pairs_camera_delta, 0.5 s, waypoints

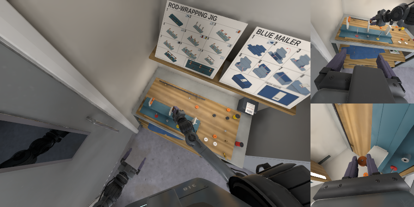R 153 46 871, -18 -50 85, -25 86 45, 28. L -111 320 687, 47 -57 68, 86 48 -18, 94. Base. Camera 956, 0 -36 -93

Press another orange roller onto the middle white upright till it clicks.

R: position x=+7 y=+3 z=+0 rotation rx=+2.5 ry=-4.2 rz=+0.4 grip=-10 | L: position x=-5 y=-3 z=+0 rotation rx=+0.1 ry=-0.2 rz=+0.1 | base forward=+1 left=+1 turn_left=+0.1
